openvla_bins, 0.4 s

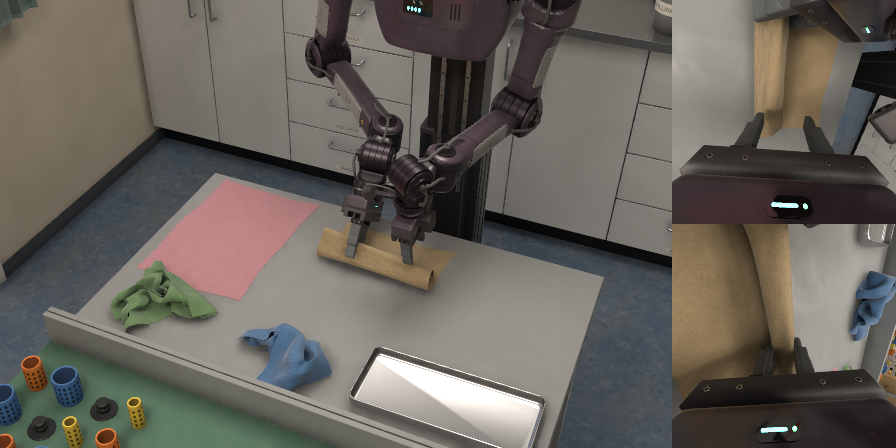R 37 60 1858, -24 97 7, -35 -2 -94, 24. L 160 48 1796, 10 66 75, 41 -71 57, 57. Base. Camera 2069, -1 -78 -62

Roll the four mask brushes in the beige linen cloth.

128 127 128 120 126 131 47 125 130 126 133 129 126 138 128 128 128
